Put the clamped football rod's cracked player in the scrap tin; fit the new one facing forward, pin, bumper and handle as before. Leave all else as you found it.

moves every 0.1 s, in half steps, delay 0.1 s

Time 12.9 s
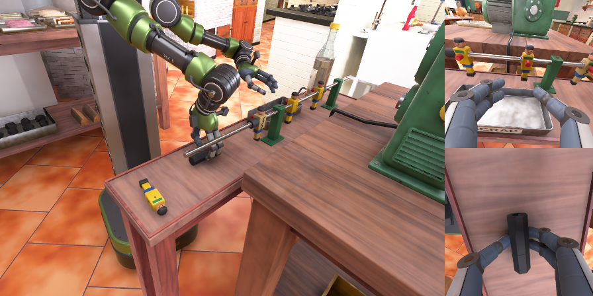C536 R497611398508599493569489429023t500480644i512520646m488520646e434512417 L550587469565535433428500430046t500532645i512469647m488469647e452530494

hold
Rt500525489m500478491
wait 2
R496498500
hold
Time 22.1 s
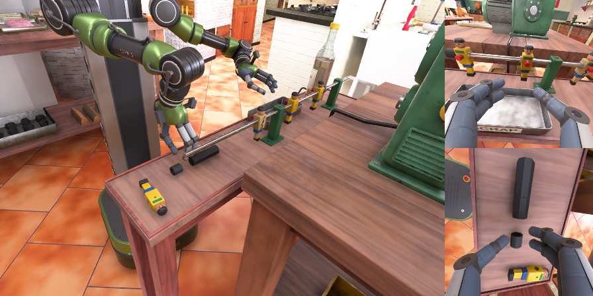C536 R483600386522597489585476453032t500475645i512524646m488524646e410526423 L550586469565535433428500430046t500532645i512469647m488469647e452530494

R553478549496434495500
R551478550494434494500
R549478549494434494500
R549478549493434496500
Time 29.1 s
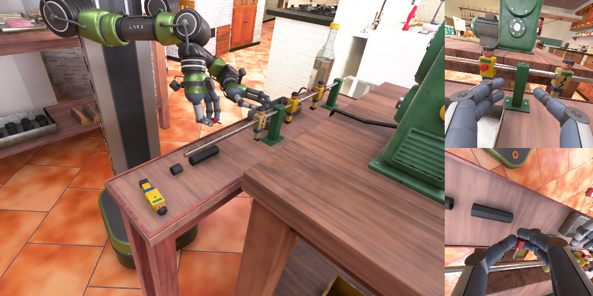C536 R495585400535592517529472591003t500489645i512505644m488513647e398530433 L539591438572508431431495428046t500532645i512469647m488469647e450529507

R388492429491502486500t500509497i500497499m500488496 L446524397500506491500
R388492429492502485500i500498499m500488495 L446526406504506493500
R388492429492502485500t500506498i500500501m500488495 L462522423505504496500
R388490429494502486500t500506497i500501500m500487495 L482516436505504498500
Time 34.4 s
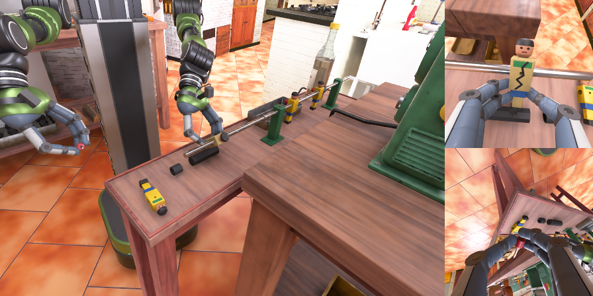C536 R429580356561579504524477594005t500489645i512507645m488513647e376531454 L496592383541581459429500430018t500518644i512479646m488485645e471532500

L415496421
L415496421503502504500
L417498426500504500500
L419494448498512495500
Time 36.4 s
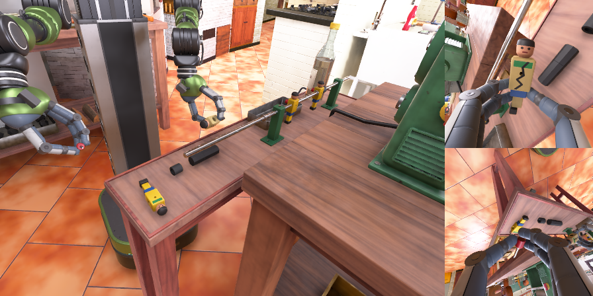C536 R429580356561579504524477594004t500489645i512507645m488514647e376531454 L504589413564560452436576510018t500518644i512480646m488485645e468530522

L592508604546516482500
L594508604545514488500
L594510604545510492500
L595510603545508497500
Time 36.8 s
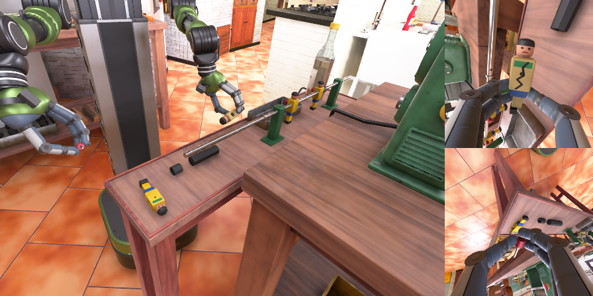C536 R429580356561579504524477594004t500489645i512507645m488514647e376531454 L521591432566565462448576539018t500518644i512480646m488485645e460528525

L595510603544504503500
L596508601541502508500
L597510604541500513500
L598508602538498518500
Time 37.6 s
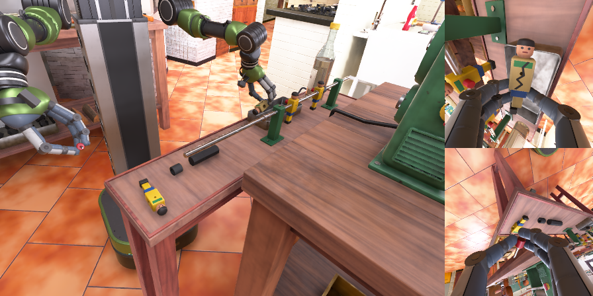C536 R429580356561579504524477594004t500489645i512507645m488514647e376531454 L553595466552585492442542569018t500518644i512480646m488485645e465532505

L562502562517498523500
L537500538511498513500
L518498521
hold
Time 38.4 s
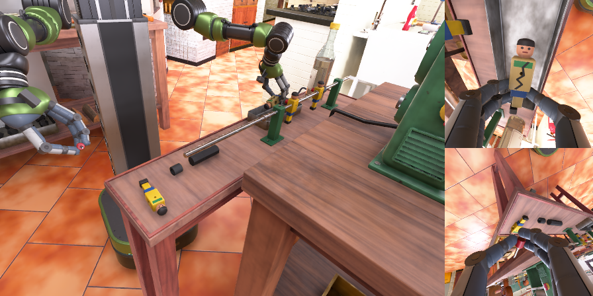C536 R429580356561579504524477594004t500489645i512507645m488514647e376531454 L563596476541591502436527572018t500518644i512480646m488485645e473532500

hold
L500500500
hold
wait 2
L500504500501500503500
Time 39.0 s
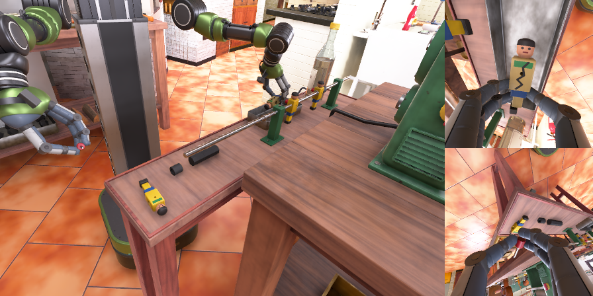C536 R429580356561579504524477594004t500489645i512507645m488514647e376531454 L563596476541591502436527572018t500518644i512480646m488485645e474532500

L501512498503500504500
L504524497503500506500
L505534496505500507500
L506542494506500510500
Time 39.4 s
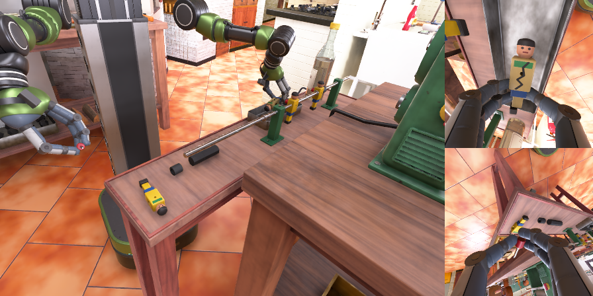C536 R429580356561579504524477594004t500489645i512507645m488514647e376531454 L563600475539592504435524572018t500518644i512480646m488485645e476532498

L506542492508500511500
L503536495507500508500
L502526496
L499514497503502504500
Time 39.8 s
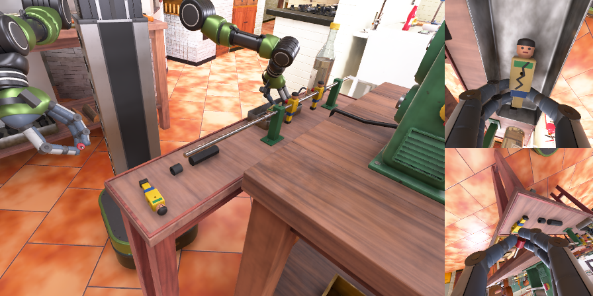C536 R429580356561579504524477594004t500489645i512507645m488514647e376531454 L564606474534594508434518573018t500518644i512480646m488485645e482531495

hold
hold
L499500502500500500500
hold
hold
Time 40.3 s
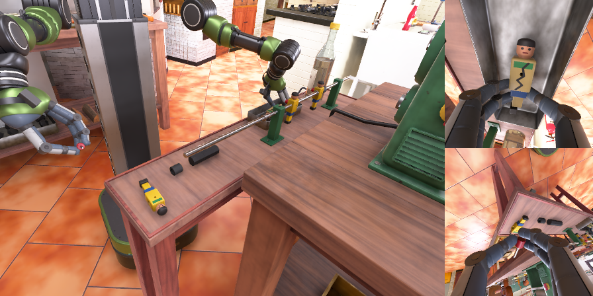C536 R429580356561579504524477594004t500489645i512507645m488514647e376531454 L565607474533594508435517574018t500518644i512480646m488485645e483531495

L499500502t500488496i500514495m500508497
L499502502t500499500i500501500m500501500
Lt500501500i500499500m500499500
L497500501t500502500i500498500m500497500
L495492504499500497500t500503500i500498500m500497500
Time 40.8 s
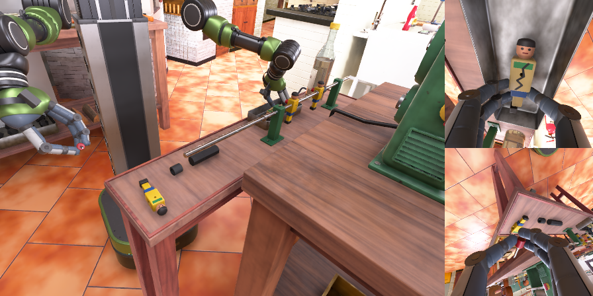C536 R429580356561579504524477594004t500489645i512507645m488514647e376531454 L565607474533594508435517574022t500520644i512478646m488483646e483531495

L493480505497500494500
L489460508492500489500i500499500
L484446505490498485500
L471444491484498483500t500502500m500496500
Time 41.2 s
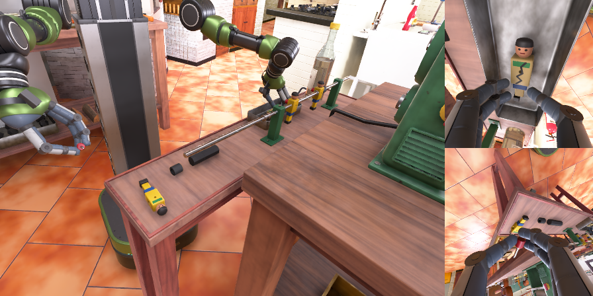C536 R429580356561579504524477594004t500489645i512507645m488514647e376531454 L564603475537593506435521573027t500522644i512476647m488481646e478532497

L455450469480498478500t500502501m500495501
L434466442475498475500t500502501i500499500
L417478422468498474500t500502501
L407488407465498477500m500498500
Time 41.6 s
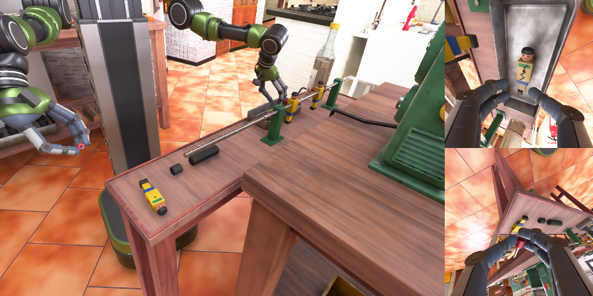C536 R429580356561579504524477594004t500489645i512507645m488514647e376531454 L558596470546589498437534570031t500524645i512476647m488477646e469532502

L402492403461498479500
L403494401460496486500
L401496402460496490500
L401498402459494496500
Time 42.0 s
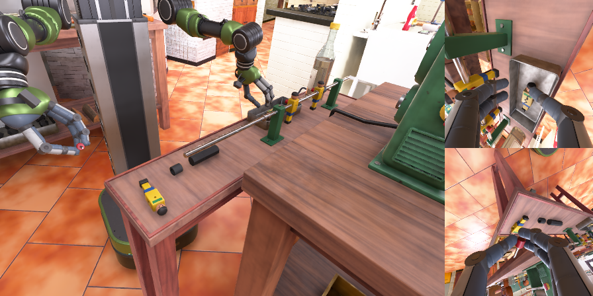C536 R429580356561579504524477594004t500489645i512507645m488514647e376531454 L541594452558579480442557558033t500525645i512475647m488475646e458530515

L400500403461494502500
L398500402460490508500
L398500402459488512500
L398500402461486518500
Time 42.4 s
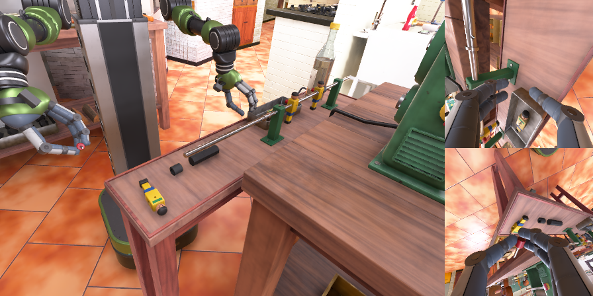C536 R429580356561579504524477594004t500489645i512507645m488514647e376531454 L524594436559573466439568541033t500525645i512475647m488475646e460529522

L398500402462484520500
L399500401464482526500
L399500401466480530500
L399500401469476533500
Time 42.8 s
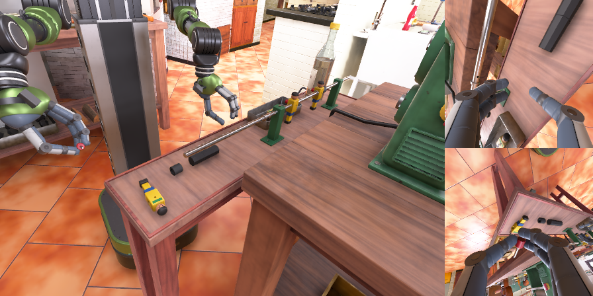C536 R429580356561579504524477594004t500489645i512507645m488514647e376531454 L507594419554572456428567520033t500525645i512475647m488475646e465530521

L399500401471474537500
L402500400476470541500
L404500399478468545500
L412506397483464545500
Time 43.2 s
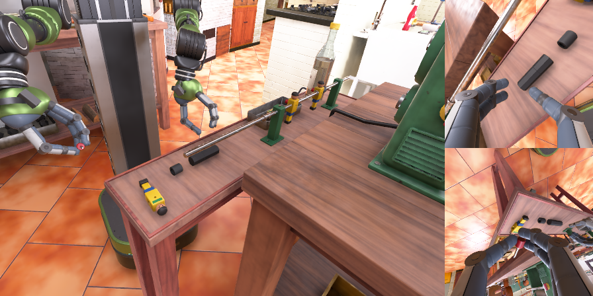C536 R429580356561579504524477594004t500489645i512507645m488514647e376531454 L491594403547575453415552499033t500525645i512475647m488475646e470531513

L421510392488462548500
L430518388494458549500
L439520386499456549500
L443522386503454549500
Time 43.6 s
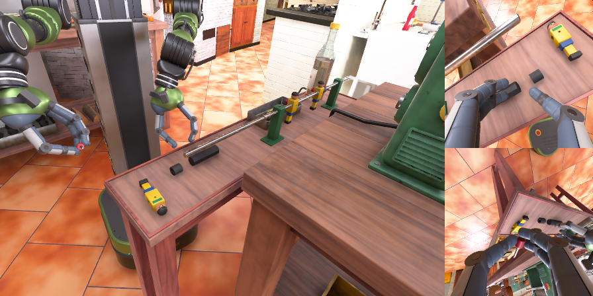C536 R429580356561579504524477594004t500489645i512507645m488514647e376531454 L478596385536583458407527475033t500525645i512475647m488475646e471532496

L446522389508454549500
L449520396511454547500
L453518405513458543500
L464514424511466535500
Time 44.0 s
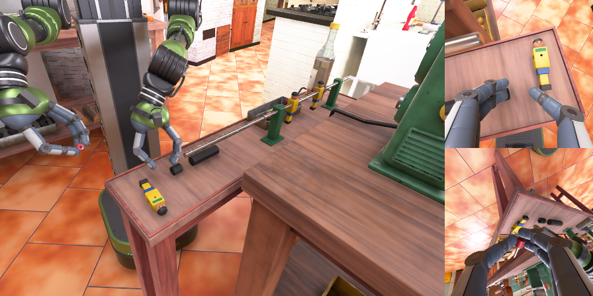C536 R429580356561579504524477594004t500489645i512507645m488514647e376531454 L468601367521593470413504451033t500525645i512475647m488475646e471528474

L475510446508476527500
L486506472505486516500
hold
L498498499
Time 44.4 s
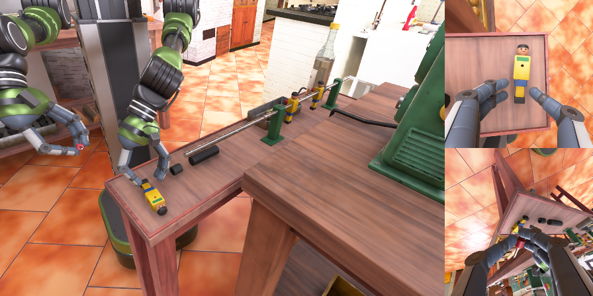C536 R429580356561579504524477594004t500489645i512507645m488514647e375531454 L464603358511597477420495440033t500525645i512475647m488475646e471525464

hold
hold
hold
L502504501502500501500t500506500i500494500m500494500
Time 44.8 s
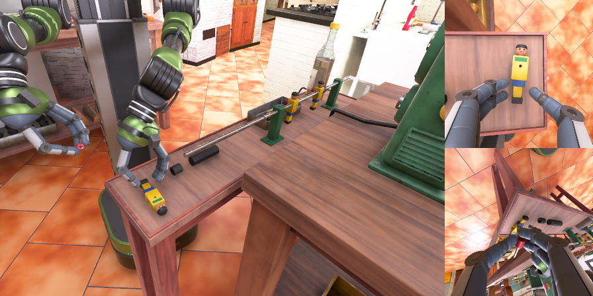C536 R429580356561579504524477594004t500489645i512507645m488514647e375531454 L464603358511597477421495440033t500525645i512475647m488475646e471525464

L503510499504500500500
L504520497510500503500
L503526495513500505500i500498500m500498500
L503532495517502507500
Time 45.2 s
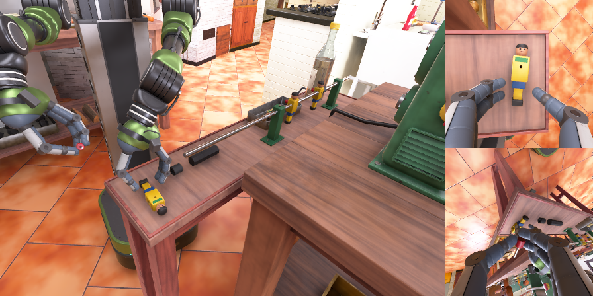C536 R429580356561579504524477594004t500489645i512507645m488514647e375531454 L464606357510598482421496439044t500531645i512469647m488469646e472523460

L504532493518502505500
L505526496513500505500
L504518497510500503500
hold
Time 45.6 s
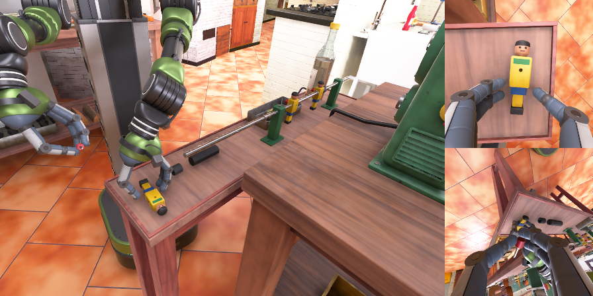C536 R429580356561579504524477594004t500489645i512507645m488514647e375531454 L464611356507599490420499439045t500531645i512469647m488469646e473518451

L501502503
hold
hold
hold
hold
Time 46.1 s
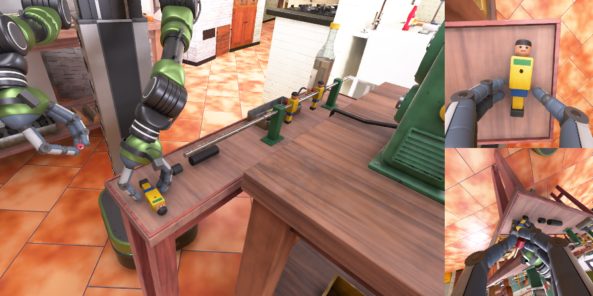C536 R429580356561579504524477594004t500489645i512507645m488514647e375531454 L465611356507599491420500440045t500531645i512469647m488469646e473517449

hold
Lt500492500i500508500m500508500
Lt500488500i500512500m500512500
Lt500488500i500512500m500512500
Lt500489500i500512500m500512500
Lt500493497i500506498m500504498
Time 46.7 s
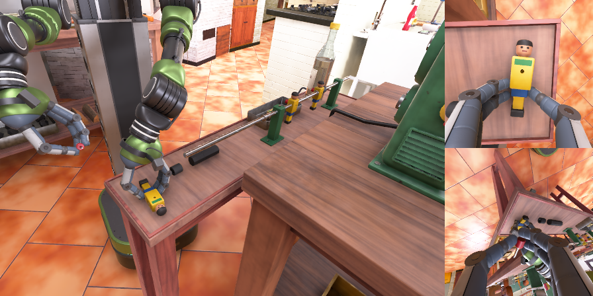C536 R429580356561579504524477594004t500489645i512507645m488514647e376531454 L465611356507599491420500440023t500520646i512479648m488482647e473517449

Lt500484492i500514494m500510495
Lt500475486i500522490m500516492
Li500523490
L501494503498500499500t500476489i500525490m500517493
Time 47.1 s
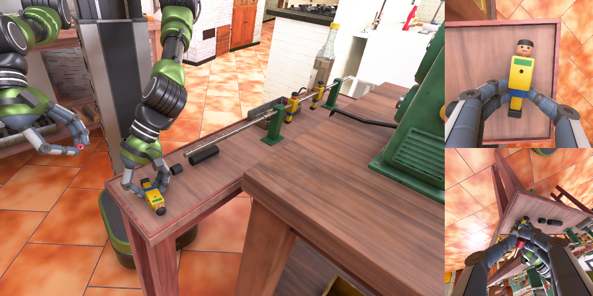C536 R429580356561579504524477594004t500489645i512507645m488514647e376531454 L465611356507599491420500440018t500517643i512479647m488484645e473517449

L500486504495500497500m500518493
L498472508488500496500i500526489
L495456513480500491500t500477489
L493440521471498487500
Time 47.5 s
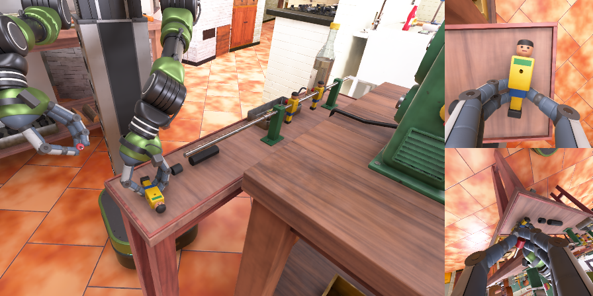C536 R429580356561579504524477594004t500489645i512507645m488514647e375531454 L464608357509599486420498440018t500517643i512479647m488484645e472521456

L491430529467494480500
L496426534467492473500
L503430533467488469500
L517444527466486466500
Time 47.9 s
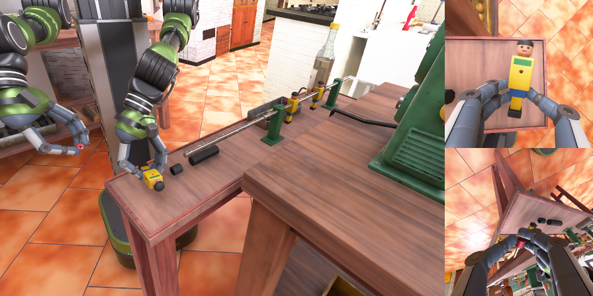C536 R429580356561579504524477594004t500489645i512507645m488514647e376531454 L464596361522592469422498437018t500517643i512479647m488484645e470528474

L536464517466486466500
L551482511470488468500
L555494511474490472500
L548500512482492479500
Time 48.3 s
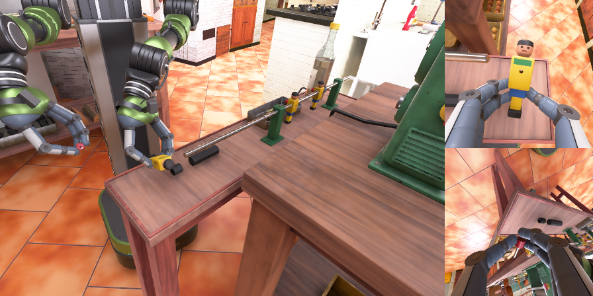C536 R429580356561579504524477594004t500489645i512507645m488514647e376531454 L471592363541580456427500432018t500517643i512479647m488484645e470531484

L535500512
L519500510
hold
hold
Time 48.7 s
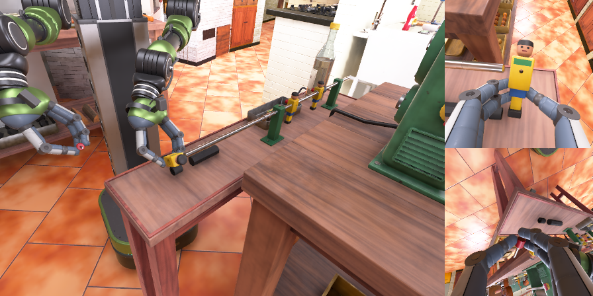C536 R429580356561579504524477594004t500489645i512507645m488514647e376531454 L476592364546576453428500430018t500517643i512479647m488484645e470531487

hold
L499498502498498499500
L501500503499494497500
L503500504497488496500
L504500505497486496500t500478490i500527488m500517494
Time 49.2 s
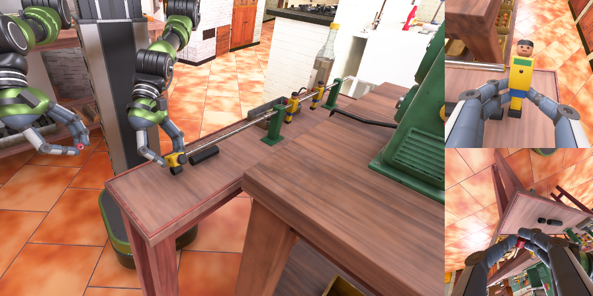C536 R429580356561579504524477594004t500489645i512507645m488514647e376531454 L476592364547575454430501429018t500517643i512479647m488484645e470531487

L505498507497488496500
L507498508
L508498511
L508500511
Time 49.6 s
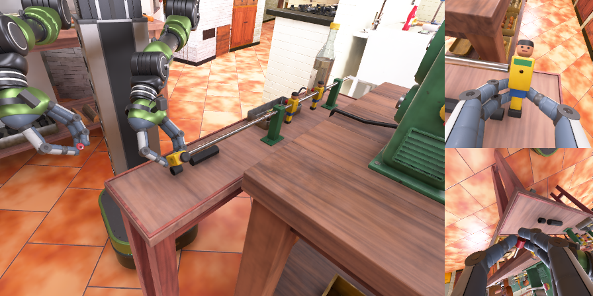C536 R429580356561579504524477594004t500489645i512507645m488514647e376531454 L477592365551574456434501425018t500517644i512479647m488484645e470531487

L508500511
hold
L504498505
hold
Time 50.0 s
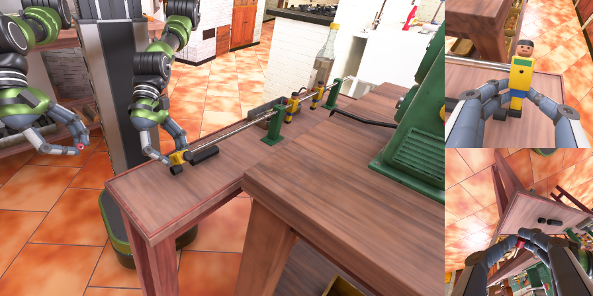C536 R429580356561579504524477594004t500489645i512507645m488514647e376531454 L478592366552574456434501425018t500517644i512479647m488484645e470531488

L501498503
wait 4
L500498504
hold
hold
hold
L510498512
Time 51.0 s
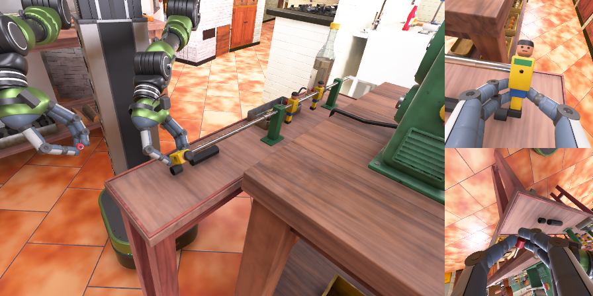C536 R429580356561579504524477594004t500489645i512507645m488514647e376531454 L479592366551574456434501425018t500517644i512479647m488484645e470531488

L522498523
L540498544
L557498560501500498500
L571500574
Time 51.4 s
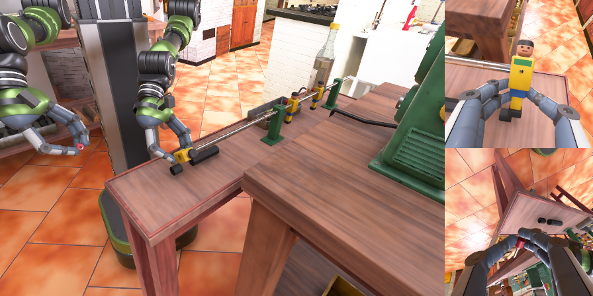C536 R429580356561579504524477594004t500489645i512507645m488514647e376531454 L483592370551574456434501425018t500517644i512479647m488484645e471532494

L578500578497500496500
L580502579491498491500
L580504579485498485500
L582508580482500479500t500478491i500527487
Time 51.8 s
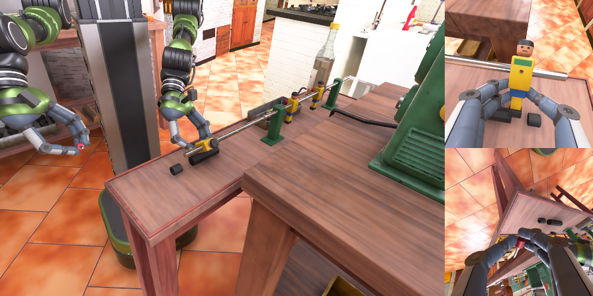C536 R429580356561579504524477594004t500489645i512507645m488514647e376531454 L496593383553571455434501425018t500517644i512479647m488484645e471532507

L581510577478500477500
L572508568478500477500
L563506561480498478500
L556506552483498482500t500476490m500515494
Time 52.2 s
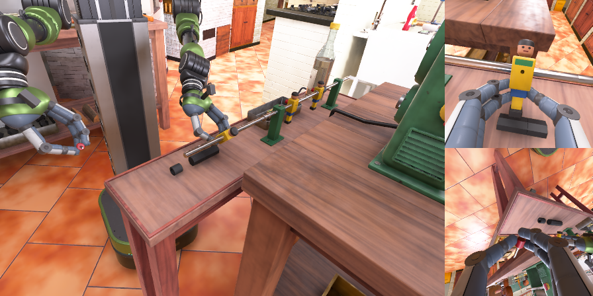C536 R429580356561579504524477594004t500489645i512507645m488514647e376531454 L508594394560559447434500425018t500518644i512480646m488485645e467531517

L554506552483498482500
L555506550483500482500
L556506552483500482500
L561504555481500481500
